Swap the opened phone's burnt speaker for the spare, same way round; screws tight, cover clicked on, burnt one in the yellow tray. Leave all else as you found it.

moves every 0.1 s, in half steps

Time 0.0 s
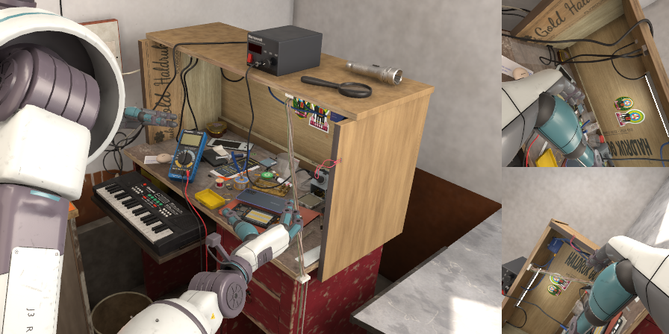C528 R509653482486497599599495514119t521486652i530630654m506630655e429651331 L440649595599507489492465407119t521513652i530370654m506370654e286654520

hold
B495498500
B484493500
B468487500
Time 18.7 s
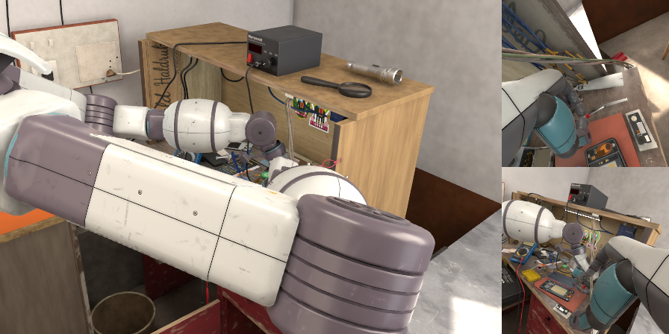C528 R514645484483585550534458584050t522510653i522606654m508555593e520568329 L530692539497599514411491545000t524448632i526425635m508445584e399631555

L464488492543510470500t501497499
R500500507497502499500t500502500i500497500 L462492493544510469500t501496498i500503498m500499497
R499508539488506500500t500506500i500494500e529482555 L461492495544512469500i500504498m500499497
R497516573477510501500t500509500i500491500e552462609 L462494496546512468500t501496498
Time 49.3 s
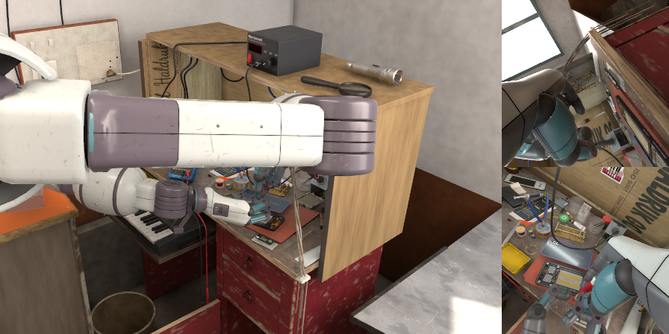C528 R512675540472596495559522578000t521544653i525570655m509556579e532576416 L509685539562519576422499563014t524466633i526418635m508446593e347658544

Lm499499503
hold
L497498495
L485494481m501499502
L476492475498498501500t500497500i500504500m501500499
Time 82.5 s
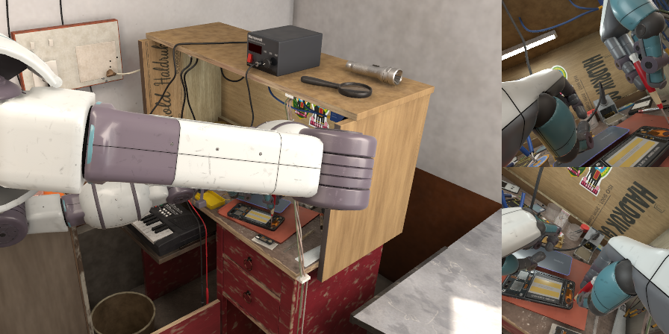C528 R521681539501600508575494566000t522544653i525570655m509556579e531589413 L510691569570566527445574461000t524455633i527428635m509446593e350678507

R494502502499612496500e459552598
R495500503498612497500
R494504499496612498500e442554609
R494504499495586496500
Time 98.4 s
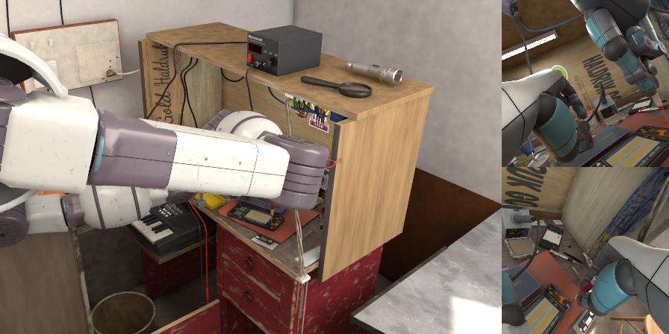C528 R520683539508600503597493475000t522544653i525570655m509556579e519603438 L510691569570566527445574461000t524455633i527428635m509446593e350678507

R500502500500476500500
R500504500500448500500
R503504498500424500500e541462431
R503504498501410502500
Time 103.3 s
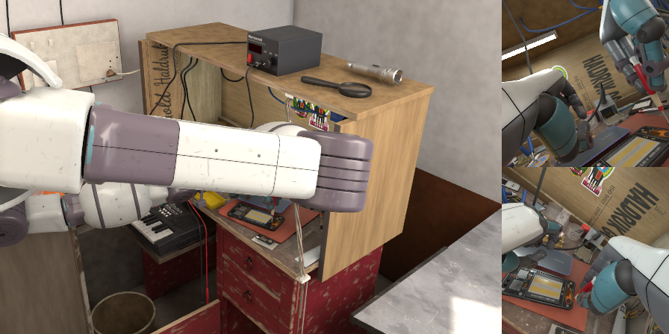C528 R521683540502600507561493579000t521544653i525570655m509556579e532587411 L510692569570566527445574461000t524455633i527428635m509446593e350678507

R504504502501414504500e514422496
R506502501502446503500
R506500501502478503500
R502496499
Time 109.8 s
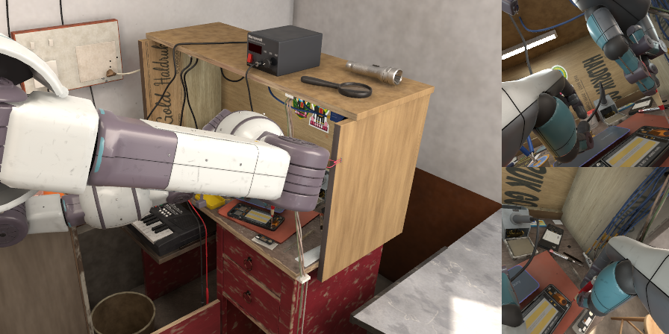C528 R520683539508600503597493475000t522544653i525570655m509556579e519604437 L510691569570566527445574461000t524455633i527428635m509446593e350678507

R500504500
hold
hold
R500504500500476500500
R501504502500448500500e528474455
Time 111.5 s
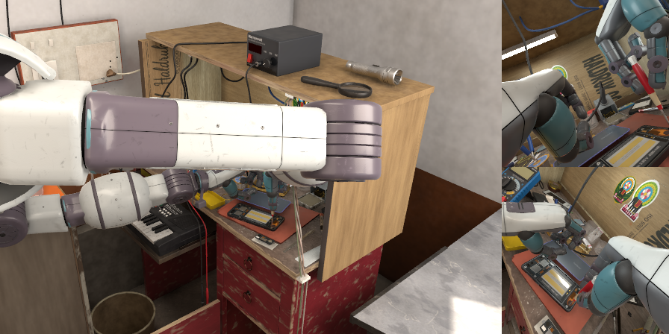C528 R521682541498600508525493597000t521544653i525570655m509556579e533576411 L509692569570566527445574461000t524455633i527428635m509446593e350678507

hold
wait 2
L501500502
hold
hold
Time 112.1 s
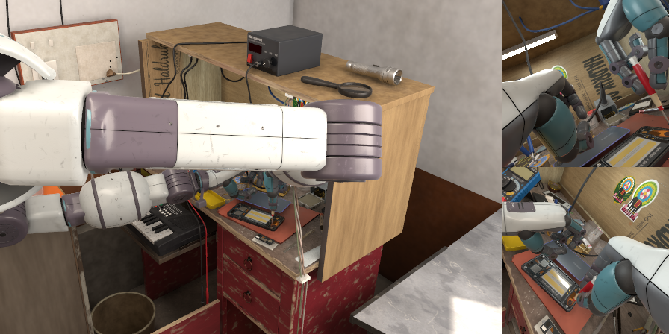C528 R521682541497600508525493597000t521544653i525570655m509556579e533576411 L510691569570566527446574461000t524455633i527428635m509446593e350678507

hold
L500500500
hold
hold
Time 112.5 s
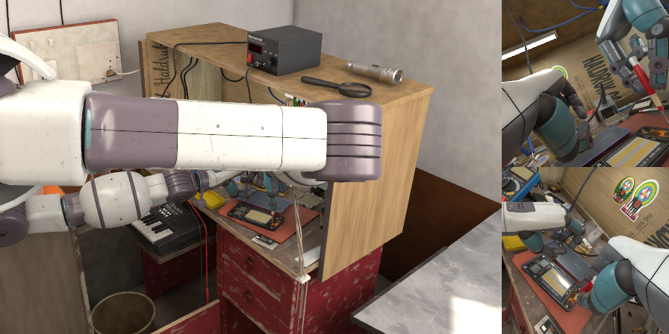C528 R521682541497600508525493597000t521544653i525570655m509556579e533576411 L510691569570566527446574461000t524455633i527428635m509446593e350678507

hold
hold
hold
R499500498
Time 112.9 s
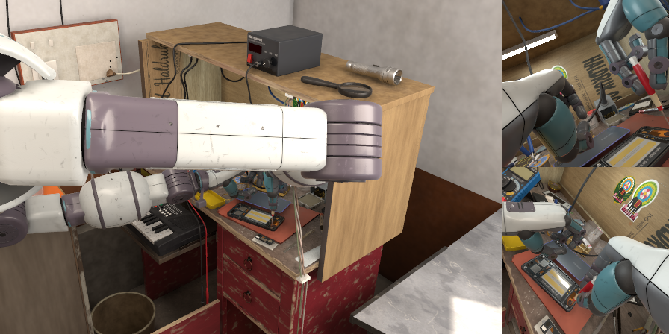C528 R521682541497600508525493597000t521544653i525570655m509556579e533576411 L510691569570566527446574461000t524455633i527428635m509446593e350678507

R500494500500504500500
R503492508500528500500e498522497
R507490515500554500500e493546504
R506490517500568500500e488554518
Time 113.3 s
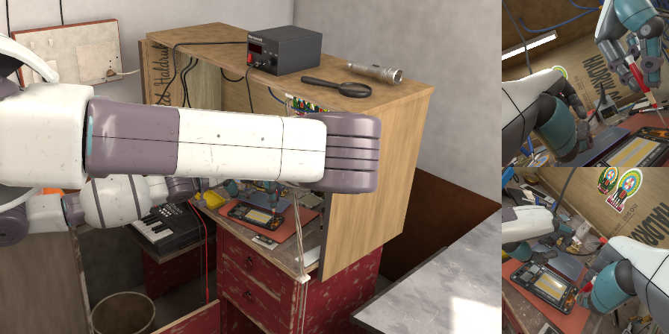C528 R522681542498600508548493588000t521544653i525570655m509556579e533580411 L510691569570566527445574461000t524455633i527428635m509446593e350678508

R509490521501572497500e484548534
R507490522501574497500e480538554
R506498520499574498500e476534566
R508500519498574497500e471532573
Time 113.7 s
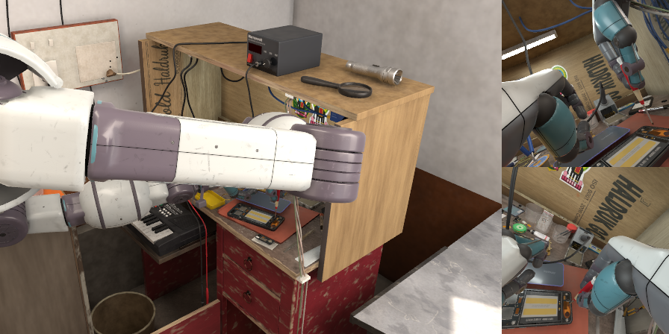C528 R525679546502600508585494553000t521544653i525570655m509556579e529589419 L510691569570566527445574461000t524455633i527428635m509446593e350678507

R509500521499572496500e465530582
R507506522498572497500e461532587
R507506522498574497500e453532590
R507508522498574497500e447534591
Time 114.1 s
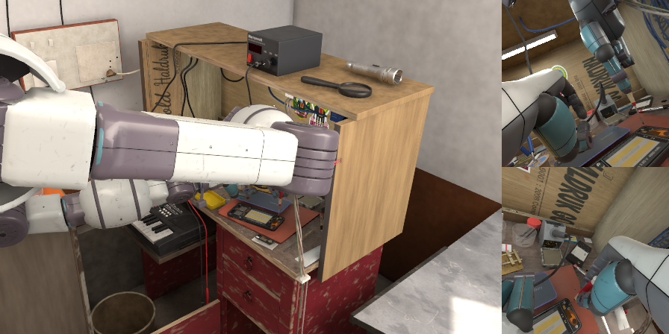C528 R527680550506600506600494505000t521544653i525570655m509556579e522595435 L510691569570566527445574461000t524455633i527428635m509446593e350678507

R507508522498568497500e446530585
R504506514498544497500e462520558
hold
R500498500499504498500
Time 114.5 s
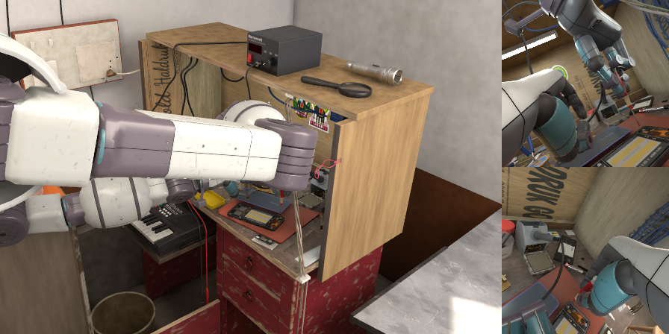C528 R528681552508600503598493479000t521544653i525570655m509556579e515599446 L510691569570566527446574461000t524455633i527428635m509446593e350678507

L501500497
R499502498
R501506497
R504510495
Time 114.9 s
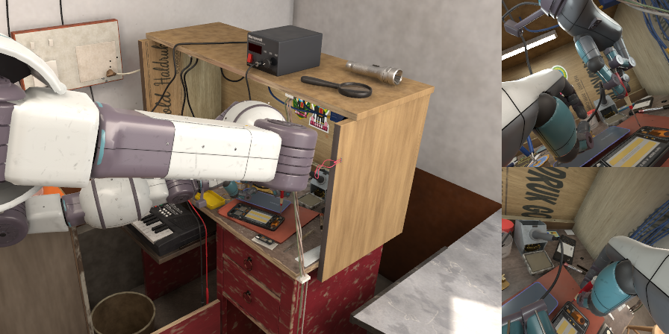C528 R527682552508600503597493479000t521544653i525570655m509556579e515600447 L510691569570566527446574461000t524455633i527428635m509446593e350678507

hold
R501504497
R499502498
R499504498
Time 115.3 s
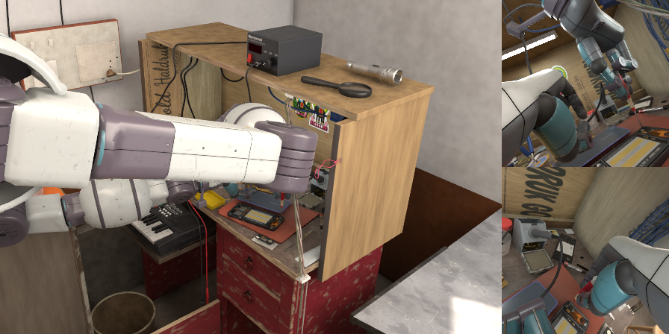C528 R528683551508600503597493479000t521544653i525570655m509556579e515600446 L510691569570566527445574461000t524455633i527428635m509446593e350678507

R500506500
R500508500
hold
R500504500
hold
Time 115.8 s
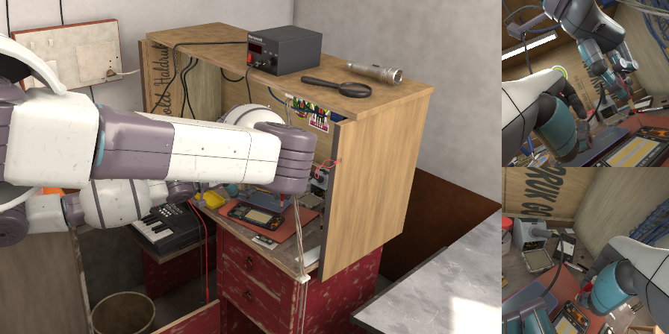C528 R528683551508600503597493479000t521544653i525570655m509556579e515601446 L510691569570566527445574461000t524455633i527428635m509446593e350678507

hold
R500498500
R500494500
R501494502
R502496503
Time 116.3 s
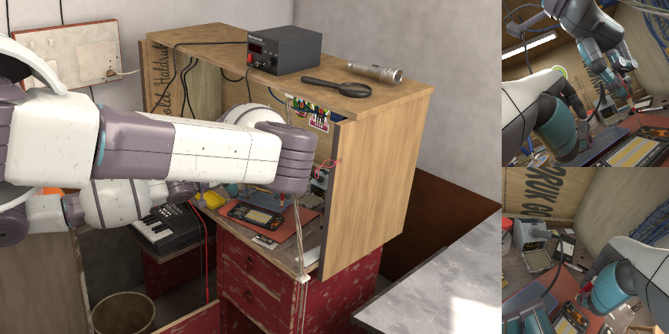C528 R528683551508600503597493479000t521544653i525570655m509556579e515601446 L510691569570566527445574461000t524455633i527428635m509446593e350678507

hold
R501500502
R500502500
R500504500
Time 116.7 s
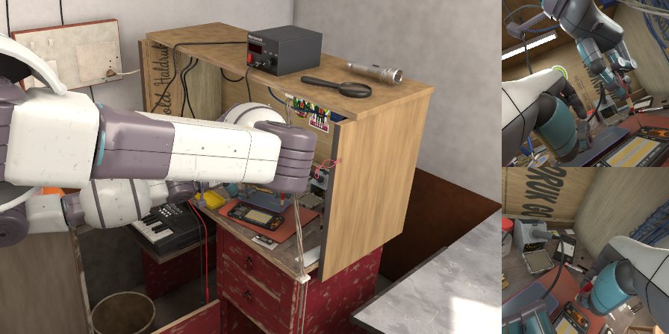C528 R528683552508600503597493479000t521544653i525570655m509556579e515601446 L510691569570566527446574461000t524455633i527428635m509446593e350678507

R500506500
R500506500
R500506500
hold
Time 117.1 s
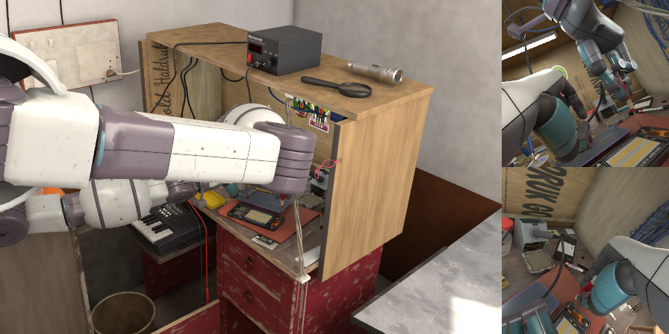C528 R528683552508600503597493479000t521544653i525570655m509556579e514601447 L510691569570566527446574461000t524455633i527428635m509446593e350678507

hold
R500506500500476500500e517488479
R502506499500448500500
R503506498498424501500e547470429
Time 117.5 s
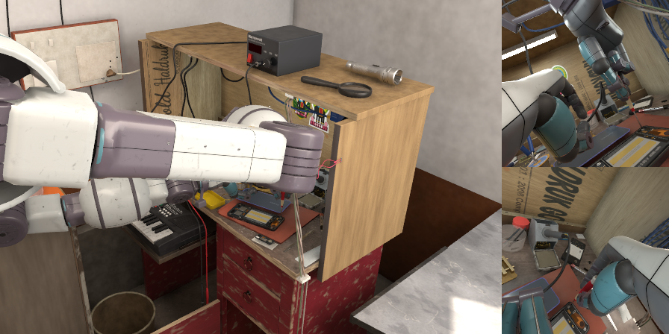C528 R528683552508600505600492502000t522544653i525570655m509556579e518599443 L510691569570566527446574461000t524455633i527428635m509446593e350678507

R503506498499410503500
R503506501499404503500e547464415
R503506501502402503500e542462418
R501506502502400503500
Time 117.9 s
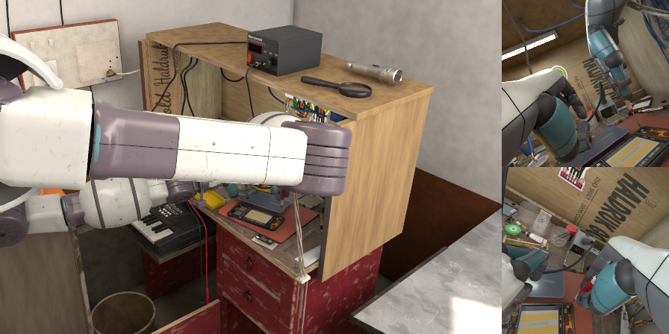C528 R528683553504600507583493556000t522544653i525570655m509556579e526591428 L510691569570566527445574461000t524455633i527428635m509446593e350678507

R503508501501402504500e527454447
R503508501501416504500e517450475
R504506502502432503500e511446498
R501508502502442503500
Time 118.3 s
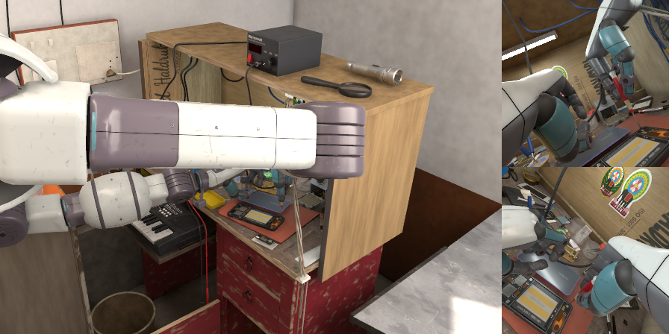C528 R528683553500600508537493593000t522544653i525570655m509556579e530581422 L510691569570566527446574461000t524455633i527428635m509446593e350678507

R503506501502462503500
hold
R502506499499496503500
hold
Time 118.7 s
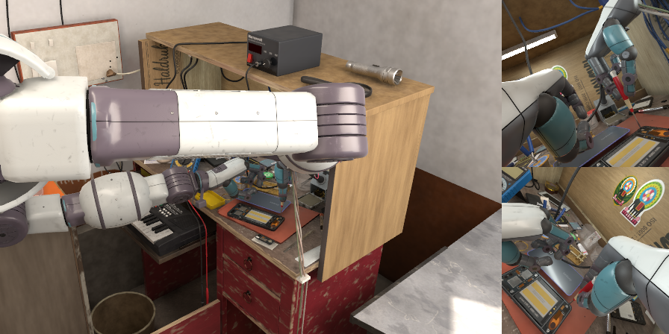C528 R529683553497600508521493597000t522544653i525570655m509556579e530575424 L510691569570566527446574461000t524455633i527428635m509446593e350678507

R500506500
hold
R500502500
R499496498500502500500
R496494498500518500500
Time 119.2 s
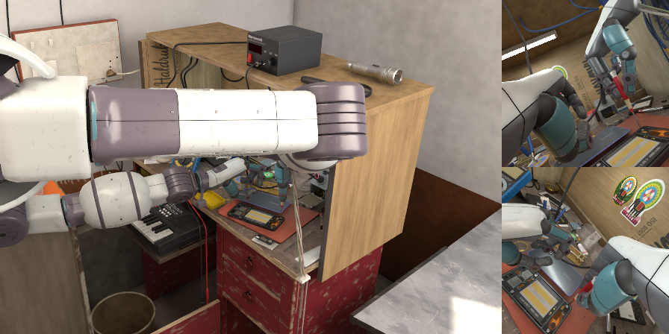C528 R529683553497600508522493597000t522544653i525570655m509556579e530575424 L510691569570566527445574461000t524455633i527428635m509446593e350678507

R497496499500538500500t503513496
R496498498500550500500
R499498498502556499500
R499498498501574497500
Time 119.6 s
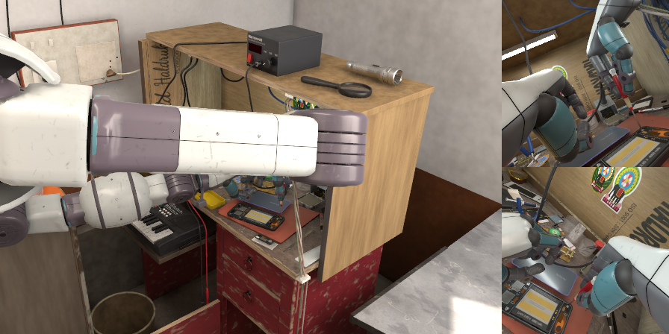C528 R529682553499600508550493586000t522544653i525570655m509556579e530584420 L510691569570566527446574461000t524455633i527428635m509446593e350678508

R496500498501596497500e476556540
R494500499501608497500
R494498502499612496500e454544592
R494502499498612497500
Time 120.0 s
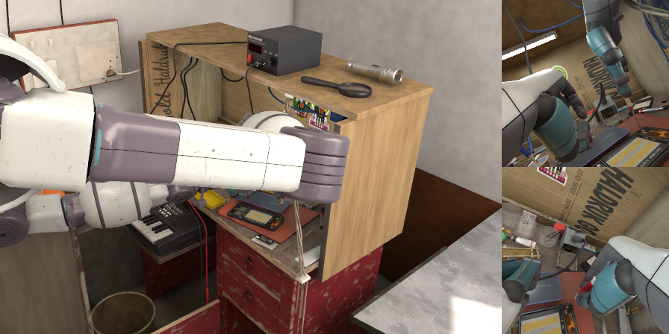C528 R529682552504600508594494532000t522544653i525570655m509556579e524595431 L510691569570566527445574461000t524455633i527428635m509446593e350678507

R493502500497610495500e433540610
R494504499497578495500
hold
R499502498496508498500
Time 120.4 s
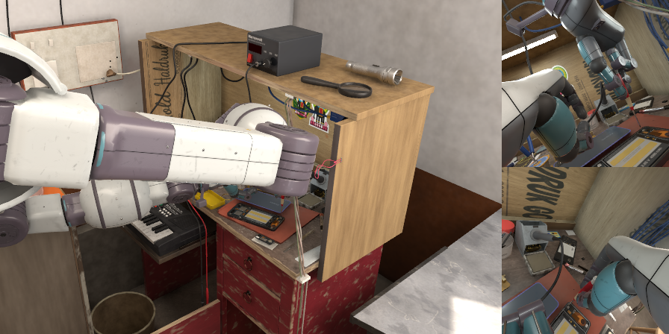C528 R528682552508600504598493479000t522544653i525570655m509556579e515601445 L510691570570566527446574461000t524455633i527428635m509446593e350678507

hold
hold
hold
hold
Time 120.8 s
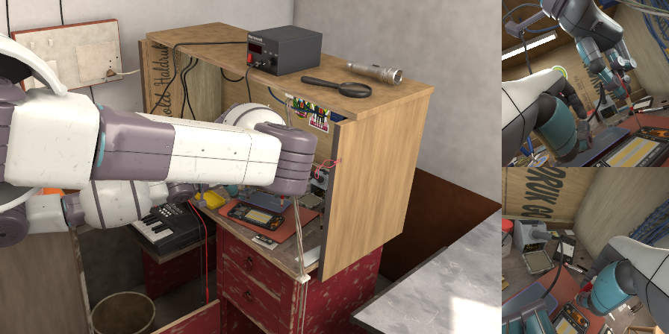C528 R528682552509600503597492479000t522544653i525570655m509556579e515601446 L510691569570566527446574461000t524455633i527428635m509446593e350678507

hold
hold
R501500497
R499500496 L498502501
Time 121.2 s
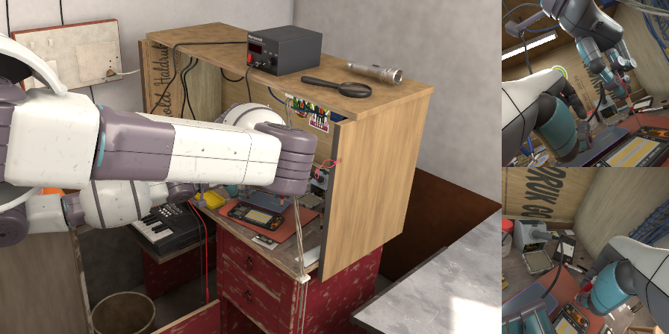C528 R528682552509600503597492479000t522544653i525570655m509556579e515601446 L510691569570566527445574461000t524455633i527428635m509446593e350678507

R498502497
hold
R500504500
R500504500
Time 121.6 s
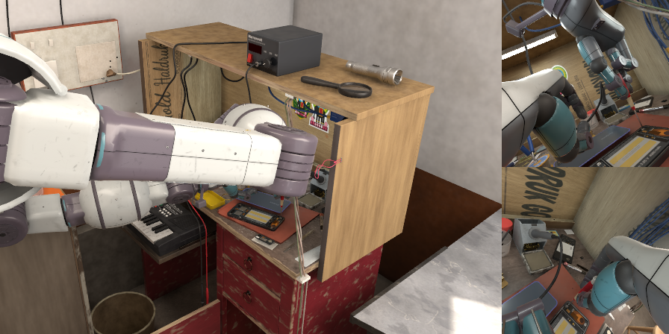C528 R528683551509600503597492479000t522544653i525570655m509556579e515602446 L510692569570566527446574461000t524455633i527428635m509446593e350678507

R500506500
hold
R500502500
hold
hold
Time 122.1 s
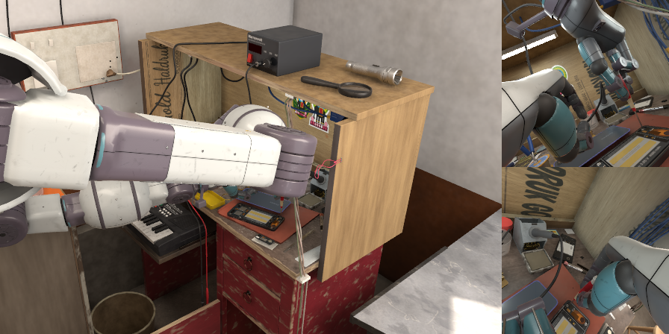C528 R527683551509600503597492479000t522544653i525570655m509556579e515602446 L509692569570566527446574461000t524455633i527428635m509446593e350678507

R503504501500476500500
R503504501500450500500e534478454
R505504497500424500500
R503504498499410503500e550462415
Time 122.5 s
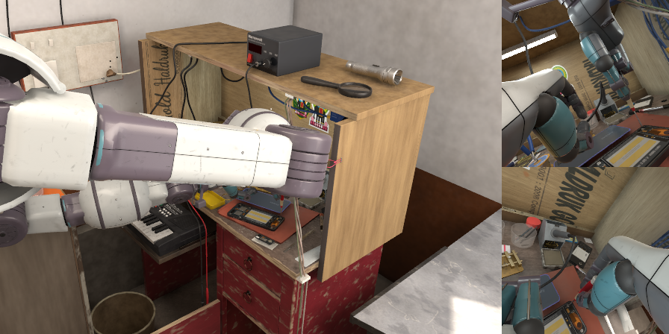C528 R528683552508600506598491517000t522544653i525570655m509556579e520598438 L509692569570566527445574461000t524455633i527428635m509446593e350678507

R506504498499404503500
R506504501502402503500t501513496e541460416
R506506501502400503500
R506504501502402503500e528452448
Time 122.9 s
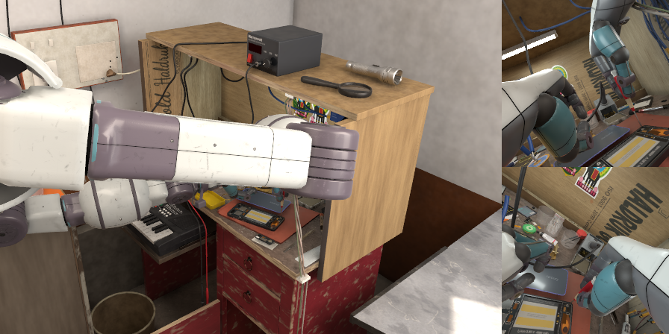C528 R528683552502600508565493576000t522544653i525570655m509556579e528590423 L509692569570566527446574461000t524455633i527428635m509446593e350678507

R506506501502418503500
R506506501502434503500
R503506501501444504500e505438518
R506504501501460504500
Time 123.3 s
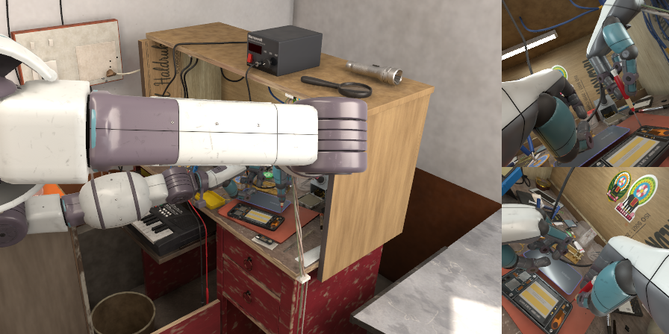C528 R528683553498600508529493595000t522544653i525570655m509556579e531579421 L509692569570566527446574461000t524455633i527428635m509446593e350678507

R506504501501482502500
hold
L502498499
hold
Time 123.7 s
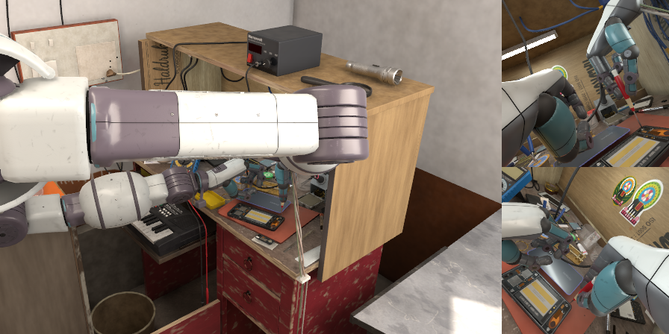C528 R529683553497600509521492597000t522544653i525570655m509556579e531575423 L510691569570566527446574461000t524455633i527428635m509446593e350678507

hold
R500498500
R500494500500504500500
R499494498500520500500
R496498498500540500500
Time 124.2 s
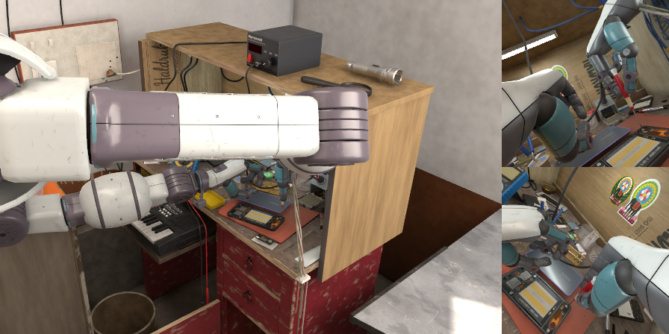C528 R529682553497600509526492596000t522544653i525570655m509556579e531577421 L510691569570566527446574461000t524455633i527428635m509446593e350678507

R498500497500552500500e497552485
R499498498499558498500
R498496501501574497500e486546519
R494500499501596497500
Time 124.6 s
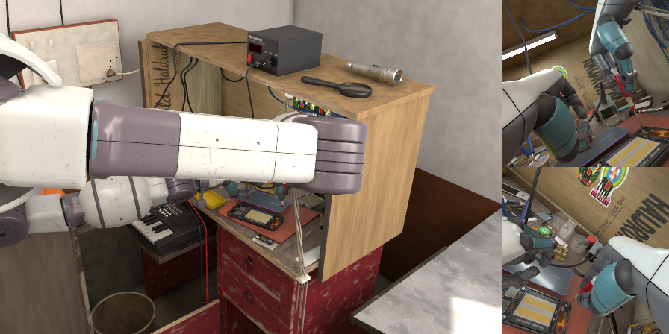C528 R529682552499600509557493582000t522544653i525570655m509556579e530587420 L510691569570566527446574461000t524455633i527428635m509446593e350678507

R493500500501608497500e464550573
R493500500498612497500
R496500501497612495500e440538610
R493504500495608496500
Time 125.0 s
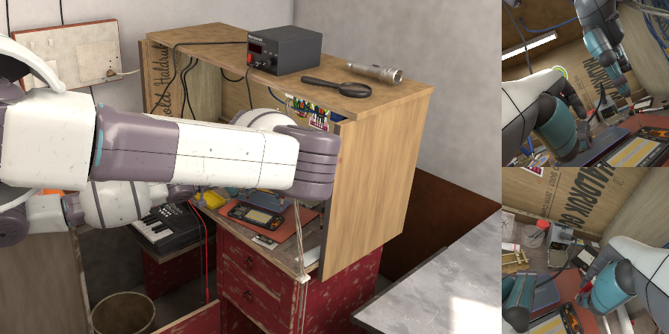C528 R528682551505600508598494521000t522544653i525570655m509556579e521597436 L510691569570566527446574461000t524455633i527428635m509446593e350678507

R496500501495574496500
R494504499496532498500
hold
hold
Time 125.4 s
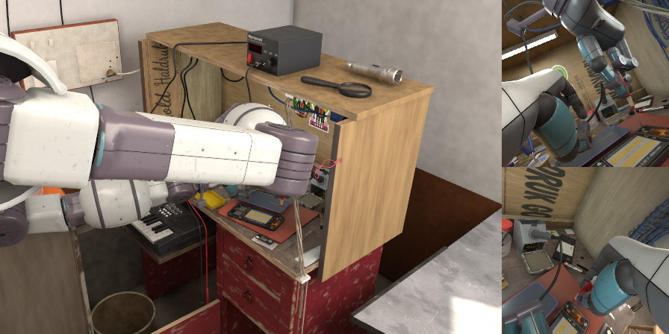C528 R528682551508600504597493479000t522544653i525570655m509556579e515601445 L510691569570566527446574461000t524455633i527428635m509446593e350678507

hold
hold
R499500506
R499500506
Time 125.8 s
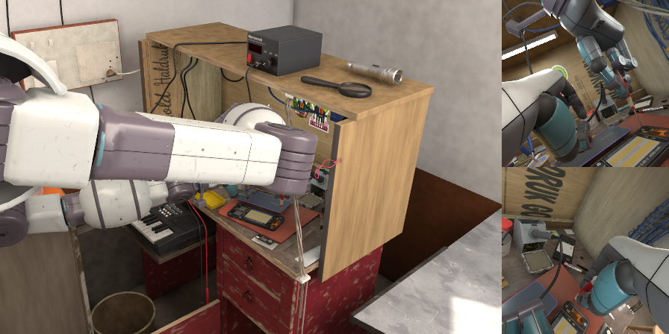C528 R528682551508600503597492479000t522544653i525570655m509556579e515601446 L510691569570566527446574461000t524455633i527428635m509446593e350678507

R499502503
hold
R500504500
R500504500
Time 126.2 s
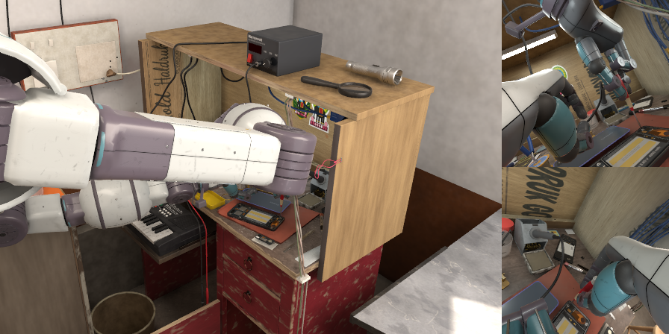C528 R527683552508600503597493479000t522544653i525570655m509556579e514601446 L510691569570566527445574461000t524455633i527428635m509446593e350678507

R500506500
hold
R500504500
hold
hold
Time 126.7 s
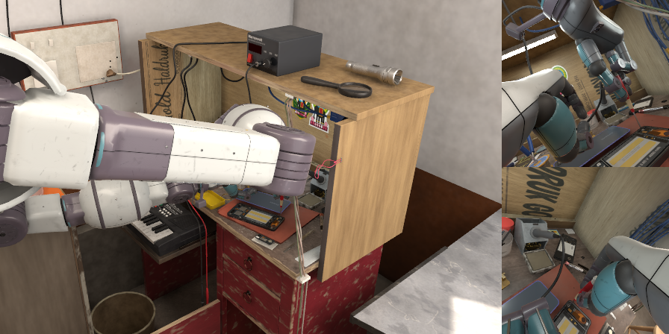C528 R527683552508600503597493479000t522544653i525570655m509556579e514602446 L509691569570566527446574461000t524455633i527428635m509446593e350678507

R502502499500476500500e519484481
R502502499500450500500
R503502498500424500500
R504502499501410502500e551466417
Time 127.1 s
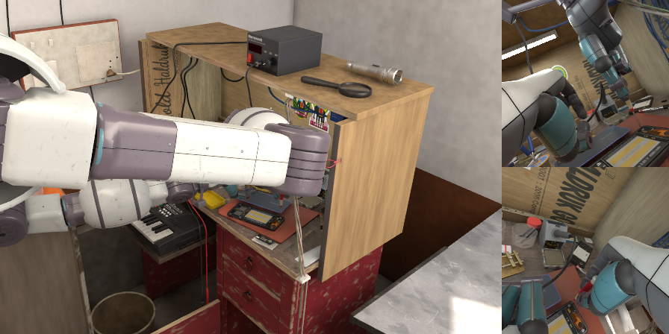C528 R528683552507600506598492517000t522544653i525570655m509556579e520598439 L509691569570566527445574461000t524455633i527428635m509446593e350678507

R504504499501402502500
R503504501501400502500e542458418
R503504501499400503500
R506504501501404504500e527450449
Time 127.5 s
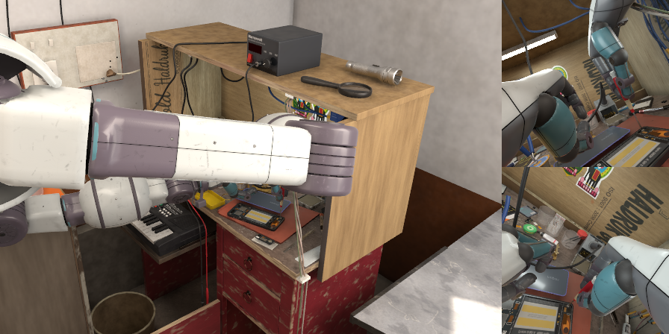C528 R528683553503600507571492570000t522544653i525570655m509556579e528589424 L510691569570566527446574461000t524455633i527428635m509446593e350677507

R504504502502418503500
R504504502502432503500
R503504501501442504500e506438517
R506502501502462503500
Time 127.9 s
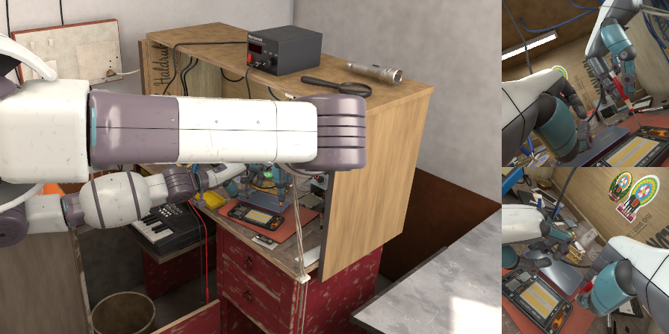C528 R528683553498600508525493597000t522544653i525570655m509556579e530578423 L509691569570566527446574461000t524455633i527428635m509446593e350678507

hold
R500504500501496502500
hold
R500504500
